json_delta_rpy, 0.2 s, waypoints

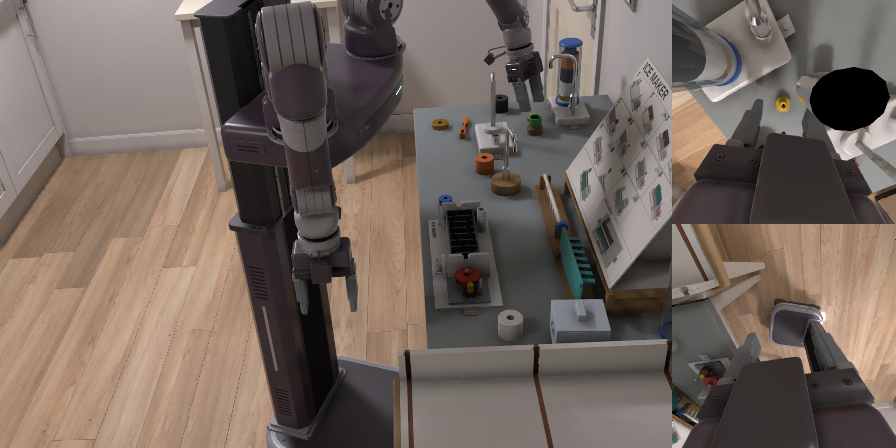R 175 -392 121, 0 0 -100, -94 -35 0, 74. L 322 584 53, 25 -9 -96, -31 -95 1, 58. Base. Camera 694 -1330 993, -38 74 -55, 91 39 -11

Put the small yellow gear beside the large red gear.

{"right": {"position": {"x": 0.1, "y": 0.2, "z": 0.1}, "rotation": {"roll": -0.7, "pitch": -0.4, "yaw": 0.1}}, "left": {"position": {"x": 2.4, "y": -0.7, "z": -11.5}, "rotation": {"roll": 0.4, "pitch": 0.3, "yaw": 0.3}, "grip": 0.43}, "base": {"forward": -0.1, "left": -0.1, "turn_left": 0.0}}
